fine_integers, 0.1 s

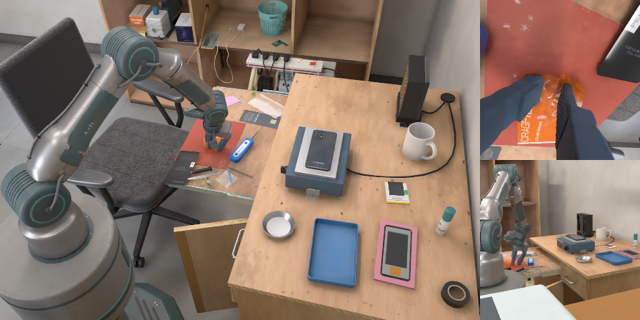R 584 220 17, 1 32 -95, -74 64 21, 22. Camera 171 -849 1115, 30 62 -72, 87 -49 -6
58383,22018,1694,-12037,27146,4455,2247

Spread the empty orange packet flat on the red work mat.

58327,22040,1377,-12044,27159,4506,2305
